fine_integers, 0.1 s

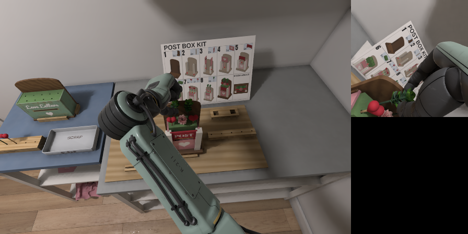R 630 69 1073, 9 -48 -87, 95 -23 22, 10, tips 19 35 149, 21 75 151, 9 54 77, -13 52 69. Base. Camera 283 143 1506, 56 -12 -82, -28 -96 -5
63040,6919,107343,21367,15911,-3137,1012,1917,3496,14904,2104,7470,15064,851,5364,7729,-1331,5163,6903,0,0,0

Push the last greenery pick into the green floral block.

63065,6950,107285,21365,15928,-3137,1147,1905,3395,14902,2089,7589,15067,848,5362,7709,-1329,5173,6889,1,0,3
